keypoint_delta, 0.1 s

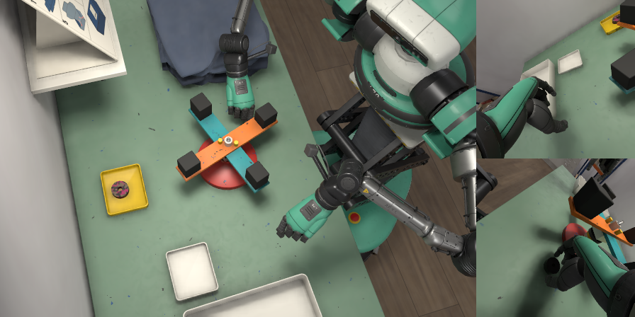R 81 1347 779, 0 100 0, 22 0 -97, 29, tips 15 16 124, 15 77 125, 6 44 74, -10 40 67, -21 39 60. L 191 1214 392, 0 100 0, 81 0 59, 40, tips 15 -9 125, 15 -84 126, 7 -43 74, -10 -40 66, -21 -39 60. Camera 1369, 4 91 42, 100 -5 0

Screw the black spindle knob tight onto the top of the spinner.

R500503500503501483495500517t500513500i500488500m500500500r500500500l500500500 L500500500t500500500i500499500m500499499r500500500l500500500
